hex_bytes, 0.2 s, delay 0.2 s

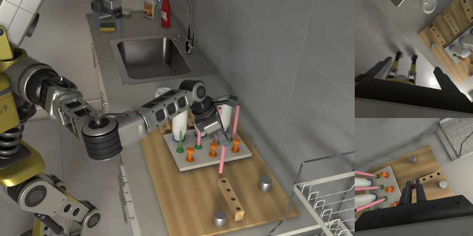R 162 723 892, 51 86 5, 10 0 -99, 11. L -238 553 1311, 0 100 0, 77 0 -64, 110. Base. Camera 949, 1 58 81, 100 -2 0

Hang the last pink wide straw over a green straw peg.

75E5F270485580B76BEBF800800800800800800000800800800
